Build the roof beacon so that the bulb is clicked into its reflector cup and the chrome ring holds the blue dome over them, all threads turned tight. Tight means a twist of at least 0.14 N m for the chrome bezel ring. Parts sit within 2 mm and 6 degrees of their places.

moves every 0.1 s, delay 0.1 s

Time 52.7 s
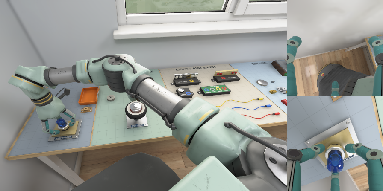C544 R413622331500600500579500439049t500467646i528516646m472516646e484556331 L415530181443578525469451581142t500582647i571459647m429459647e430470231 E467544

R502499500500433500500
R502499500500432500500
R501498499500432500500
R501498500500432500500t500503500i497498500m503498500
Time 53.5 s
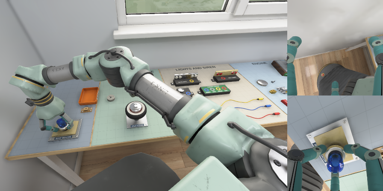C544 R414622331500600500560500580040t500472646i524514646m475514647e483551331 L415530181443578525469451581142t500582647i571459647m429459647e430470231 E467544

Rt500504500i499499500m500501500
Rt500502499i496497498m505497498
Rt500506498i490493496m511494496
R502499500t500508497i488492495m514493495
Rt500506498i491494496m511495496
R501498499500512500500
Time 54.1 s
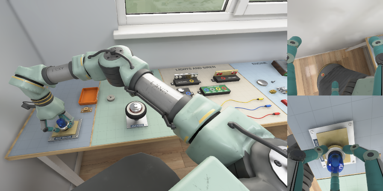C544 R414622331500600500555500583037t500474646i523514646m477513647e483551331 L415530181443578525469451581142t500582647i571459647m429459647e430470231 E467544

R501498499500534500500e501507500
R501498499500553500500t500507497i490494496m510494496
R501498500500563501500i489494495m510493495
R501498500500566501500t500506498i490496496m509493496
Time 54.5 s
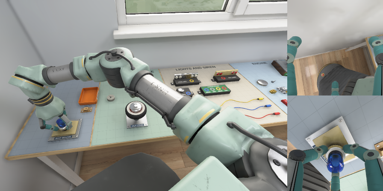C544 R414622331500600500590500544037t500474646i524513646m478514646e483553331 L415530181443578525469451581142t500582647i571459647m429459647e430470231 E467544

R502498500500567500500m508493496
R502498499500567500500t500507498i489495496m510493496
R501498499500567500500t500508497i487494495m511492495
R501498499500566500500t500510496i486494494m513492494e499511499
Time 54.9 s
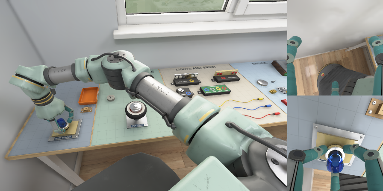C544 R414622331500600500593500464037t500474646i524513646m477513646e484555331 L415530181443578525469451581142t500582647i571459647m429459647e430470231 E467544

R501498499500566500500
R501498499500567500500
R501498499500567500500m512492495
R502498499500567500500
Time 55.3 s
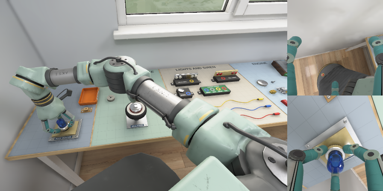C544 R414623331500600500547500412037t500474646i523513646m478513646e484559331 L415530181443578525469451581142t500582647i571459647m429459647e430470231 E467544

R502498499500567500500
R501498499500567500500
R501498499500566500500e497514497
R501498499500566500500
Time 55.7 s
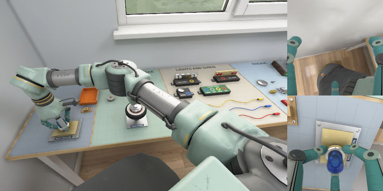C544 R414623331500600500467500406037t500474646i523513646m477513646e484562331 L415530181443578525469451581142t500582647i571459647m429459647e430470231 E467544

R501498499500566500500
R501498499500567500500
R501498499500567500500
R501498499500557500500t500505498i493497498m506496497
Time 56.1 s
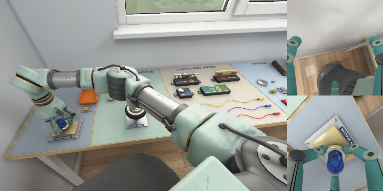C544 R414623331500600500408500460037t500473646i523513646m477513646e484566331 L415530181443578525469451581142t500582647i571459647m429459647e430470231 E467544

R501498499500538500500t500499500i501500500m501500500
R501498499500508500500t500499500i501501500m499501500
R501498499500474500500t500498500i502502500m498501500
R501499499500448500500t500497500i503502500m497502500
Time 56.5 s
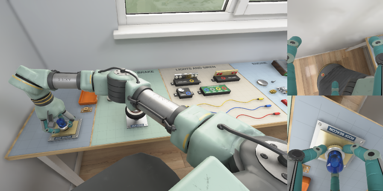C544 R414622331500600500401500489041t500471646i524513646m475514647e484568330 L415530181443578525469451581142t500582647i571459647m429459647e430470231 E467544

R502499500500436500500
R502499500500433500500m498502500
R502498500500432501500t500499500i501501500m498501500
R501498500500432501500t500499500i501501500e499493501
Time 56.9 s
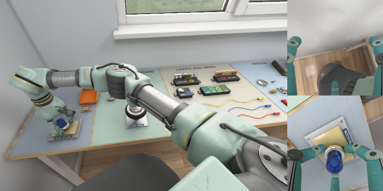C544 R414623331500600500439500421047t500469646i527515646m472516647e484563331 L415530181443578525469451581142t500582647i571459647m429459647e430470231 E467544

R501498500500432500500t500499500
R502499500500433500500
R501498500500433500500
R502498500500433500500i501501501
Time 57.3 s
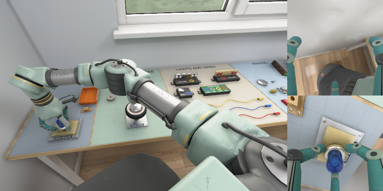C544 R414622331500600500518500402049t500468646i528516646m472516647e484560332 L415529181443578525469451581142t500582647i571459647m429459647e430470231 E467544

R501499499500432500500
R501499500500432500500
R501499499500432500500
R502498500500432500500
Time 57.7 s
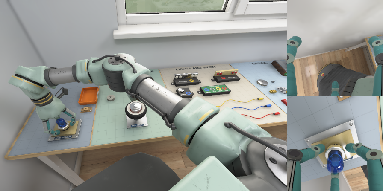C544 R414622331500600500585500447050t500468646i529517647m472516647e483556331 L415529181443578525469451581142t500582647i571459647m429459647e430470231 E467544

R502498499500432500500
R502499500500433500500
R501498500500433500500e500498499
R501498500500432500500
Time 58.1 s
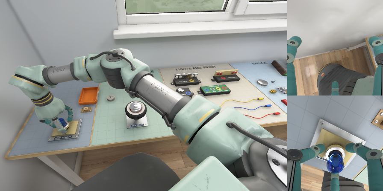C544 R414622331500600500596500527050t500468646i529517647m472516647e483553331 L415529181443578525469451581142t500582647i571459647m429459647e430470231 E467544

R501499499500432500500
R501499499500432500500
R502499499500432500500
R501498500499432500500t500504501i495497500m505498500
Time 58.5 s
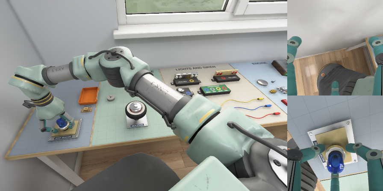C544 R414622331500600501544499590050t500468646i529517647m472516647e483551331 L415530181443578525469451581142t500582647i571459647m429459647e430470231 E467544

R502498500499433500500t500504501
R501498500500443500500t500505500i495497500m505497500
R501499500500461500500t500506500i495497500m505497500
R501499499500492500500t500506500i499499500m502499500
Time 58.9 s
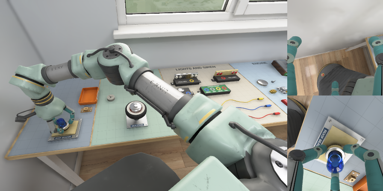C544 R414622331500600500476500597039t500473647i524514647m475513647e483549330 L415530181443578525469451581142t500582647i571459647m429459647e430470231 E467544

R501499500500526500500t500503499i496498498m505498498
R501499500500552500500t500506497i491495496m511495496
R501499500500564500500t500510495i485492493m515491493
R501499500500567501500i486493494m514493494
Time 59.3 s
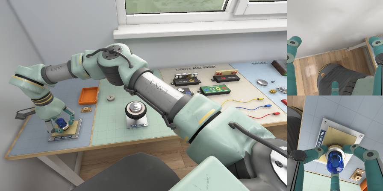C544 R414622331501600500522500597037t500474647i523513647m477513647e483550330 L415530181443578525469451581142t500582647i571459647m429459647e430470231 E467544

R501498499500568501500i485493494m515492494e501509502
R502498499500568500500t500510496m515492493
R502498499500568500500
R502498500500568500500
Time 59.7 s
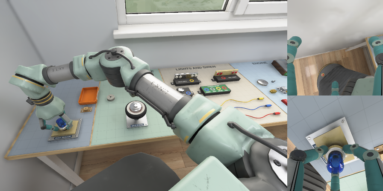C544 R414622331500600500587500549036t500475646i524513647m477513646e483552331 L415529181443578525469451581142t500582647i571459647m429459647e430470231 E467544

R502498499500568500500
R502498499500568500500e500511500 Le499500503
R501498499500568500500i484494494m514492494
R502498499500568500500
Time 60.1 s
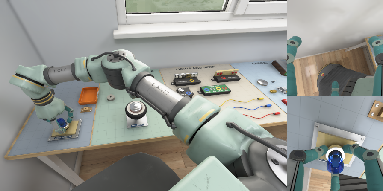C544 R414622331500600500595500468036t500475646i524512647m478513646e484555331 L415529181443578525469451581142t500582647i571459647m429459647e430470231 E467544

R502498499500568500500
R502498499500568500500
R501498499500568500500
R501498499500568500500
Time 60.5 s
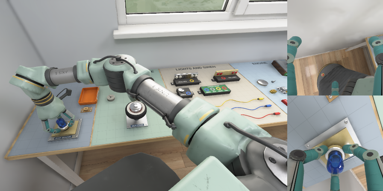C544 R414623331500600500540500408036t500474646i523513647m477513646e484558332 L415529181443578525469451581142t500582647i571459647m429459647e430470231 E467544

R501498499500567500500
R501498499500567500500e500512498
R501498498500568500500i483495493
R501498498500568500500
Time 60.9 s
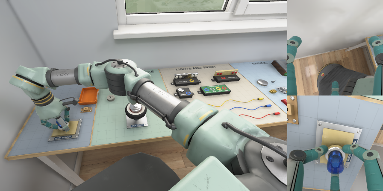C544 R414623331500600500459500409036t500474646i523513647m477513646e484562331 L415530181443578525469451581142t500582647i571459647m429459647e430470231 E467544

R501498499500568500500
R501498499500568500500
R501498499500568500500
R501498499500555500500e498513496
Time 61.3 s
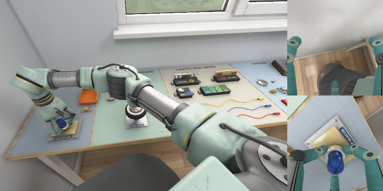C544 R414623331500600500405500469036t500474646i522513646m477512646e484566331 L415530181443578525469451581142t500582647i571459647m429459647e430470231 E467544

R501498499500533500500
Rt500509497i487495495m513495495
Rt500510496i486494494m515494494
Rt500507497i489496496m512496496
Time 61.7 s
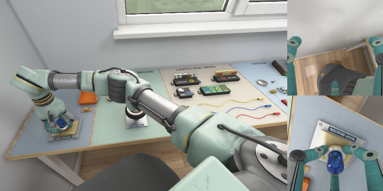C544 R414623331500600500400500498037t500474646i522513646m476513647e484568330 L415530181443578525469451581142t500582647i571459647m429459647e430470231 E467544

hold
R500498499500498500500t500504499i494498498m506498498
R501498499500494500500t500501500i499500500m501500500
R501498499500481501500t500499500i501501500m499501500
R501498500500462501500t500498500i502501500m498502500
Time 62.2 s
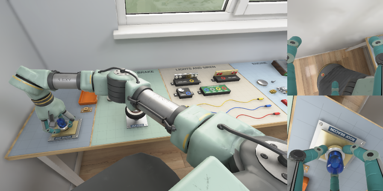C544 R414623331500600500401500489039t500473647i523514647m474513647e484568330 L415530181443578525469451581142t500582647i571459647m429459647e430470231 E467544

R501499500500446500500t500497500i504502500m498502500
R501499500501439500500t500496500i504502500m497502500
R501499500500437500500t500496500i503502500
R502499500500436500500t500498500i502501500
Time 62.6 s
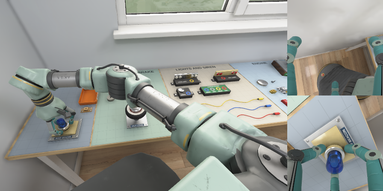C544 R413623331500600500431500428048t500468647i527516647m472515647e484564331 L415530181443578525469451581142t500582647i571459647m429459647e430470231 E467544

R502498500500436500500m500501500
R502498500500436500500
R501498500500436500500
R501499500500436500500
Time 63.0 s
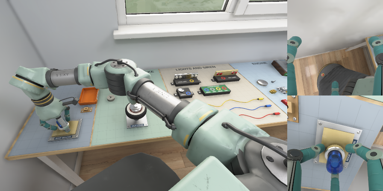C544 R414623331500600500503500400049t500467647i528517647m472516647e484560331 L415530181443578525469451581142t500582647i571459647m429459647e430470231 E467544

R501499499500436500500e499495499
R501498499500436500500
R502498499500435500500
R502498500500435500500
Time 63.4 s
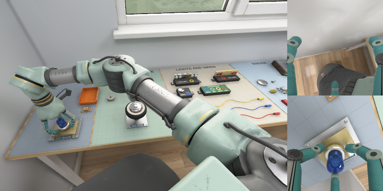C544 R414623331500600500573500432049t500467647i528517647m472516647e484557331 L415530181443578525469451581142t500582647i571459647m429459647e430470231 E467544

R502499500500436500500
R501499500500436500500
R501499499499436500500
R501498500499436500500
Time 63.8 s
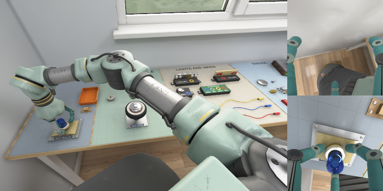C544 R414623331500600500600500504049t500467647i528517647m472516647e483554331 L415530181443578525469451581142t500582647i571459647m429459647e430470231 E467544

R501498500500436500500
R501499500500436501500
R501498499500436501500
R502498499500436500500
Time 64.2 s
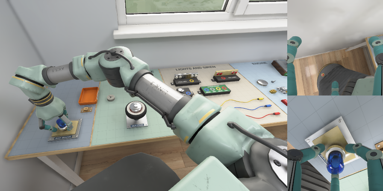C544 R414623331500600500568500574049t500467647i528517647m472516647e483551331 L415530181443578525469451581142t500582647i571459647m429459647e430470231 E467544

R502498500500436500500e498500499
R502499499500436500500
R501499500500436500500t500506500i496497500m505497500
R501499500500435500500
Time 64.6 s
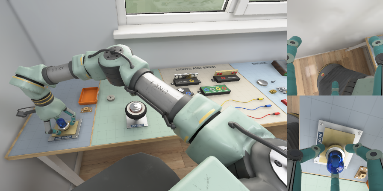C544 R414623331500600500495500600047t500469647i527516647m473516647e483550331 L415530181443578525469451581142t500582647i571459647m429459647e430470231 E467544

R501499500500445500500t500506500i496497500m505497500
R501498499500463500500t500506500i495497500m506497500
R501498499500492500500t500501499m501500499
R501498499500526500500t500504498i496498498m506498497
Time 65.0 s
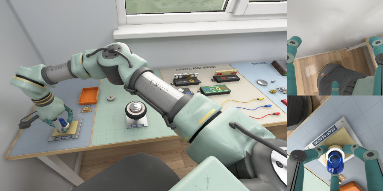C544 R414623331500600500449500586039t500473648i523514647m475513648e483549330 L415530181443578525469451581142t500582647i571459647m429459647e430470231 E467544

R501499500500550500500t500510496i489494495m514493494
R501499500500562500500t500513495i486493493m517490493
R502498500500565500500t500512496m516490493
R502498500500566501500
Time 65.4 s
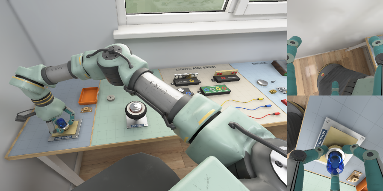C544 R414623331500600500513500599036t500475646i523512646m477513647e483550330 L415530181443578525469451581142t500582647i571459647m429459647e430470231 E467544

R502498499500567501500t500513495i484493493m517489492
R502498499500566500500t500514494i482491492m518488491e500509501
R502498499500566500500t500516494i480490491m520487490
R502498499500566500500
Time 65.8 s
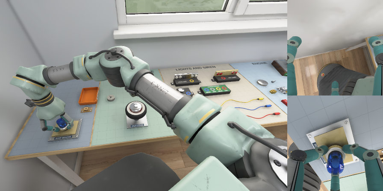C544 R414623331500600500575500567036t500475646i523512646m477513647e483552331 L415530181443578525469451581142t500582647i571459647m429459647e430470231 E467544

R502498499500566500500i479491491
R502498499500566500500i479491490
R502498499500567500500
R502498499500567500500
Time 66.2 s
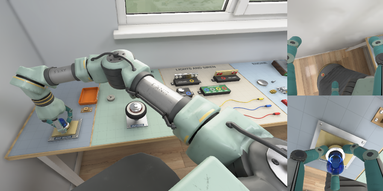C544 R414623331500600500600500492036t500475647i523512646m477513647e484554331 L415530181443578525469451581142t500582647i571459647m429459647e430470231 E467544

R502498499500566500500e498511499
R501498499500566500500
R501498498500566500500
R501498498500566500500
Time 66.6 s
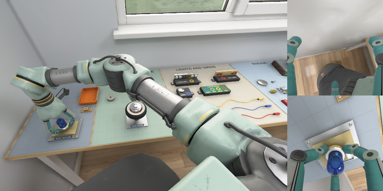C544 R414623331500600500554500416036t500475647i523512646m477513647e484558332 L415530181443578525469451581142t500582647i571459647m429459647e430470231 E467544

R501498498500566500500
R501498498500566500500
R501498498500566500500
R501498498500566500500t500516493i479492490m519487490
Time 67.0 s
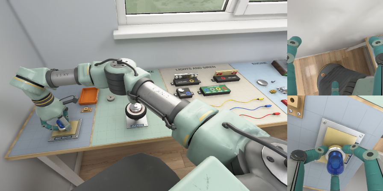C544 R414623331500600501476501403036t500475647i523512646m477513647e484561331 L415530181443578525469451581142t500582647i571459647m429459647e430470231 E467544

R501498498500566501500e499514498
R501498499500566501500
R500498499500566501500
R500498499499566500500
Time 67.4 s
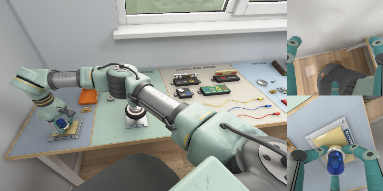C544 R414623331500600501413500451036t500475647i523512646m478514647e484566331 L415530181443578525469451581142t500582647i571459647m429459647e430470231 E467544

R500498499499554500500
R500498499500533500500i477495490m517485490
Ri479496491m515481490
Ri479497492m514478490
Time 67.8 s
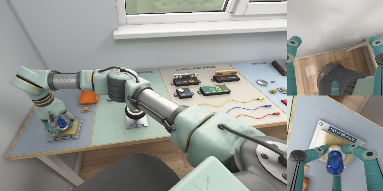C544 R414623331501600500400501496035t500474647i523510645m480518646e484568330 L415530181443578525469451581142t500582647i571459647m429459647e430470231 E467544

R501498500m513477490
hold
Rt500509497i490498497m508490496
Rt500501500i500499500m501501500
Rt500499500i501501500m499501500
Rt500498500i501502500m497501500
Rt500497500i502503500m496501500
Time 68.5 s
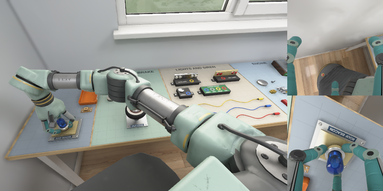C544 R414623331500600500400500497040t500472647i525511646m479519647e484568330 L415530181443578525469451581142t500582647i571459647m429459647e430470231 E467544

Rt500494499i505505500m494501500
Ri505505500m494500500
Ri502503500m495498500
Rt500499500i500502500
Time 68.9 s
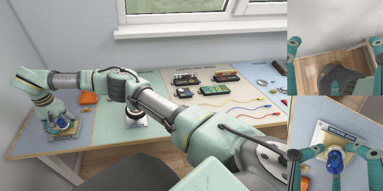C544 R414623331500600500400500498052t500466646i530516646m472519647e484568330 L415530181443578525469451581142t500582647i571459647m429459647e430470231 E467544

hold
R502493499500498501500t500492500i507505500m492504500
R502482499500496501500t500491500i508505500m492504500
R502468499500492501500
R503455499500488502500t500492500i508504500m492504500
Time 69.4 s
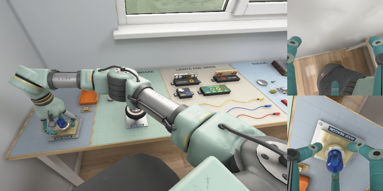C544 R414621331500600500400500495064t500460647i534520646m466520647e484566331 L415530181443578525469451581142t500582647i571459647m429459647e430470231 E467544

R507454497501486505500m494503500
R514462493503487511500t500496500
R520473491504489515500
R523479490503490518500
